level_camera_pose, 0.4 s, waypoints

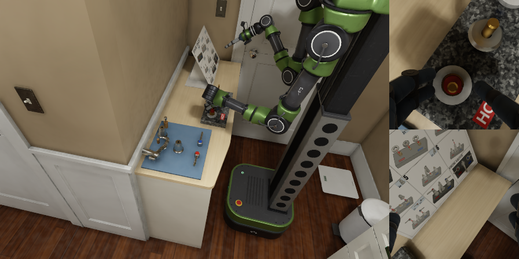R 299 701 1465, -34 77 55, 85 0 52, 126, tips 0 -75 146, 12 74 147, -12 74 147. L 149 910 1062, -15 89 44, 97 3 26, 45, tips 0 32 145, 12 -30 147, -12 -30 147. Base. Camera 988, 3 71 70, 100 -5 0
R575675616466577555585500552126t500500500i500500500m500500500 L537728515485589544597503526045t500500500i500500500m500500500 B500500500

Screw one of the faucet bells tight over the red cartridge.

L537726515485589544597503526050t500503500i500497500m500497500
